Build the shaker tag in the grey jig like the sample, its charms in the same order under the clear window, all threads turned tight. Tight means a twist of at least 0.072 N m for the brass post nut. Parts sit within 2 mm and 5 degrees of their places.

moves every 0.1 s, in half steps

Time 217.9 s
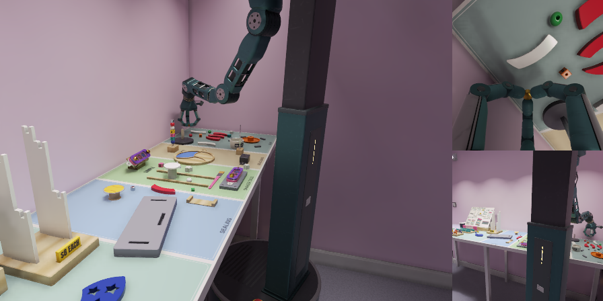C517 R452594664500600500524500403011t500486636i512507636m488507636e503540601

Ri497497498m502498498
Rt500502499i497497498m502498499
R502492500i497497498m502498499e500492500
R500478500i497497497m502498498e500478500
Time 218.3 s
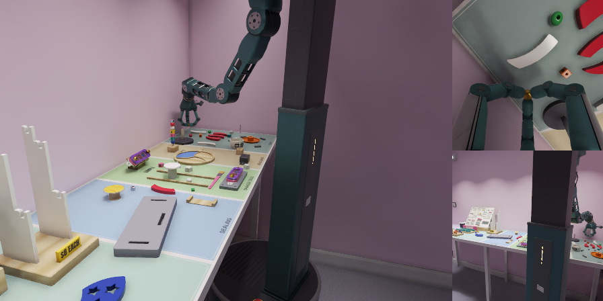C517 R452593664500600500524500403011t500486636i512507636m488507636e503540601

R500464500i497497497m503497498e500464500
R500452500i497497497m503497498e500458500
R500448500t500503498i497497498m502497498e500458500
R500452500i497497498m502497498e500460500
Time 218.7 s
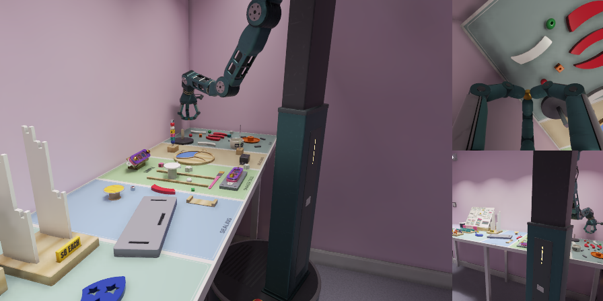C517 R452585664500600500524500403011t500486636i512507636m488507636e503531601

R500460500i497497498m502497498e500460500
R500460500i497497498m502497499e500460500
R500460500i497497498m502497499e500460500
R500462500i497497498m502497499e500460500
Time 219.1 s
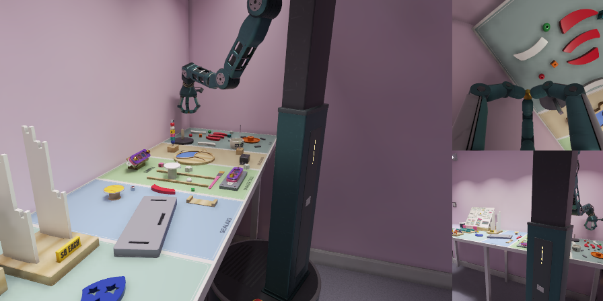C517 R452576664500600500524500403011t500486636i512507636m488507636e503523601

R500462500i497497498m502497498e500460500
R500460500i497497498m503497498e500460500
R500462500i497497498m503497498e500460500
R500468500i497497498m502497498e500460498
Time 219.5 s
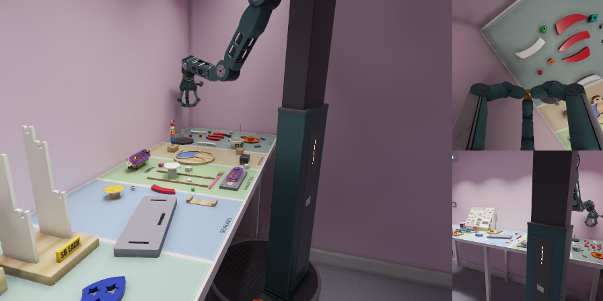C517 R452567664500600500524500403011t500486636i512507636m488507636e503514601

R500480500i497496498m502497498e502466498
Ri497496498m502497498
Ri497496498m502497498
R500498500i497496498m502497498
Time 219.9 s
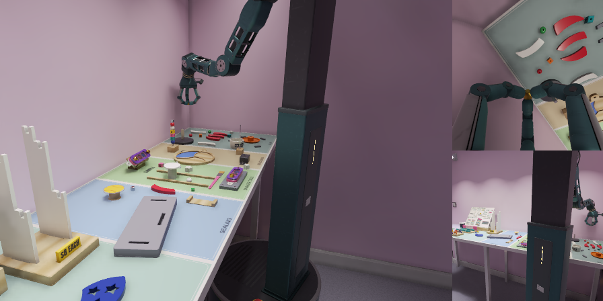C517 R452564664500600500524500403011t500486636i512507636m488507636e503510601

Ri497496497m502497498
Ri497496497m502497498
Ri497496497m502497498 B499500502
Ri497496498m502497498 B495500508
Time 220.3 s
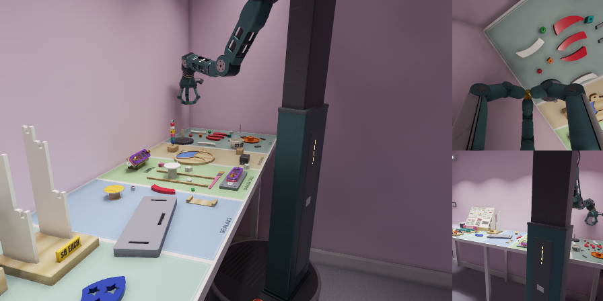C517 R452564664500600500524500403011t500486636i512507636m488507636e503510601

Ri497496498m502497498 B488500519
Ri497496498m502497498 B480499531
R502496494i497496497m502497498 B474499542
Ri497496497m502497498 B468499551
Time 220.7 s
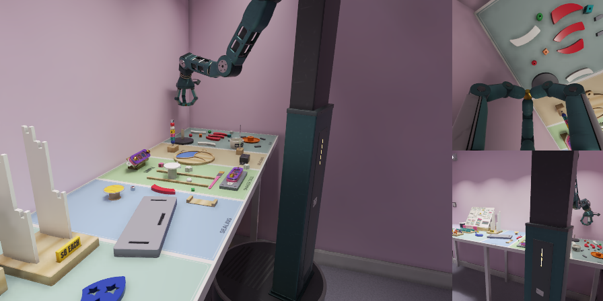C517 R449564651500600500532500405011t500486636i512507636m488507636e506510592

Ri497496497m502497498 B462498559
Ri498496498m502497498 B457497568
R500500498i498496498m502497498 B454497573
Ri498496498m502497498 B452497575
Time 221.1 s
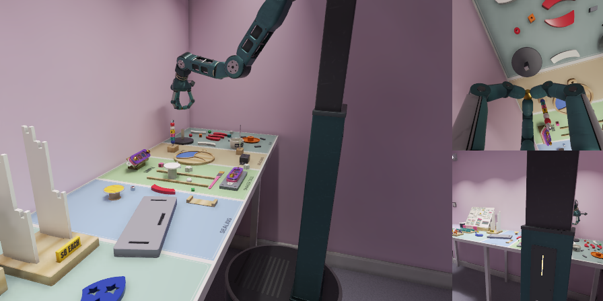C517 R448564620500600500549500413011t500486636i512507636m488507636e515510574

R502498500i498496498m502497498 B450496578
Ri498496497m502497498 B449496580
Ri498496497m502497498 B450496578
Ri497496498m502497498 B451496575
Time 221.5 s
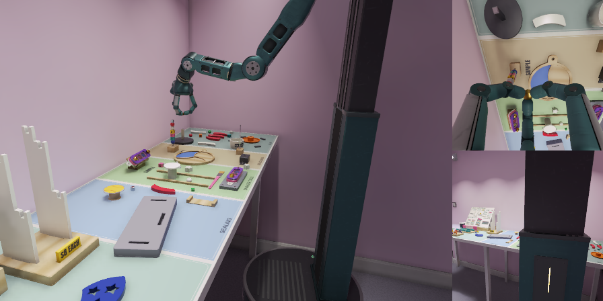C517 R455564583500600500569500427011t500486636i512507636m488507636e531510554

Ri497496498m502497498 B454496572
Ri497496498m502497498 B457497566
Ri497496498m502497499 B462497557
Ri498496498m502497499 B467498550
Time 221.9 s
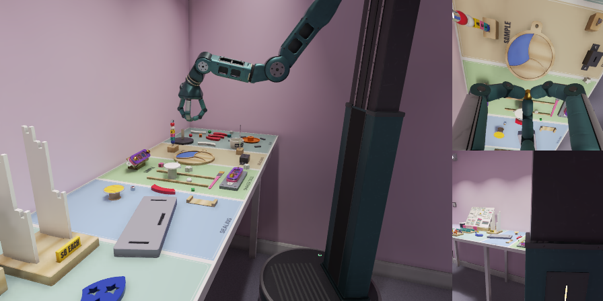C517 R469564553500600500582500443011t500486636i512507636m488507636e549510540

Ri498496498m502497498 B474498541
Ri498496498m502497498 B480499530
R496502504i498496498m502497498 B487499520
Ri498496498m502497498 B494499509
